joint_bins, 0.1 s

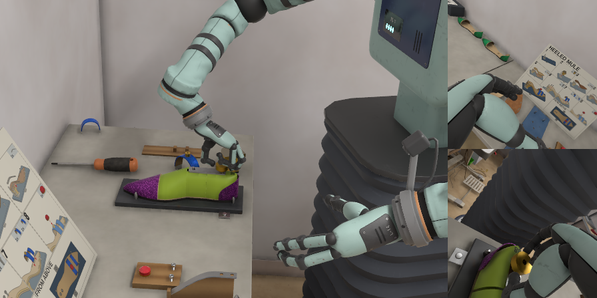R joints 46 50 -72 88 129 -88 -82, 329 -197 80, 0 1 -100, -81 59 0, 19, tips 14 17 91, 14 62 91, 5 37 62. L joints -22 40 26 130 90 -65 87, 353 343 313, 40 -84 -37, -80 -51 31, 81, tips 13 10 103, 18 -89 104, 3 -89 105. Torso joints 386. Base. Camera 624 959 769, -22 -85 -47, -97 23 5

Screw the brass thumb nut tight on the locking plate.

135 119 121 125 129 105 113 61 128 128 128 128 128 128 128 128 128 128 128 128 128 128 128 128 255 128 128 128 128 128 128 128 128 128 128 128 128 128
